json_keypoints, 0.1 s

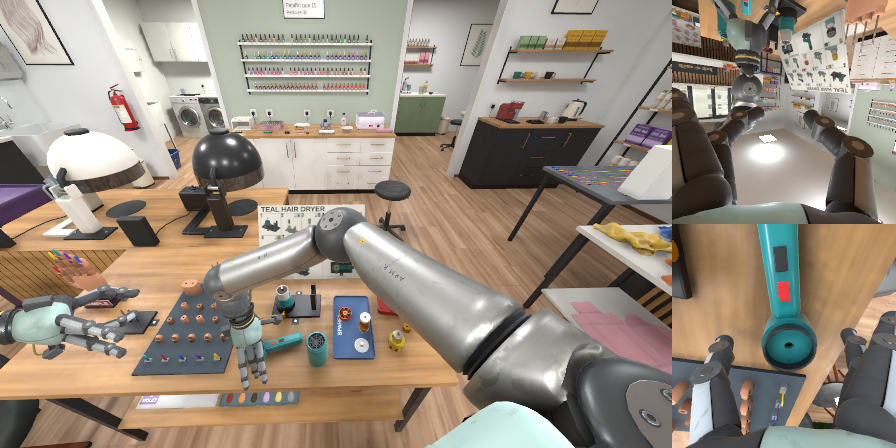R 525 58 35, -1 0 -100, -99 11 1, 124, tips 0 -69 147, 23 99 132, 0 72 147, -23 100 132. L 584 266 293, 16 -93 -34, 98 17 0, 44, tips 0 31 145, 23 -101 131, 0 -30 147, -23 -101 131. Base. Head -24 36. Camera 136 -32 728, 74 -32 -59, -40 -92 0
{"right": {"points": [525.9, 58.4, 155.1, 596.3, 50.0, 34.4, 453.0, 66.2, 35.9], "thumb": [0.0, -69.5, 147.1], "index": [23.0, 99.0, 132.5], "middle": [0.0, 72.4, 147.5], "ring": [-23.0, 100.0, 131.6]}, "left": {"points": [564.0, 377.5, 334.4, 615.2, 272.0, 293.5, 552.3, 260.9, 293.4], "thumb": [0.0, 31.4, 144.9], "index": [23.0, -101.1, 130.6], "middle": [0.0, -30.1, 146.9], "ring": [-23.0, -100.8, 130.8]}, "base": [0.0, 0.0, 0.000], "head": [-0.413, 0.633]}

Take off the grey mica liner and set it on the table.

{"right": {"points": [526.0, 58.5, 155.5, 597.4, 49.9, 34.8, 452.2, 66.3, 36.1], "thumb": [0.0, -74.9, 145.4], "index": [23.0, 103.0, 129.5], "middle": [0.0, 73.9, 147.0], "ring": [-23.0, 102.8, 129.2]}, "left": {"points": [563.9, 377.5, 334.6, 615.3, 272.1, 293.6, 552.1, 260.9, 293.4], "thumb": [0.0, 31.4, 145.0], "index": [23.0, -103.3, 128.4], "middle": [0.0, -30.0, 147.0], "ring": [-23.0, -103.1, 128.6]}, "base": [-0.1, -0.1, 0.000], "head": [-0.410, 0.633]}
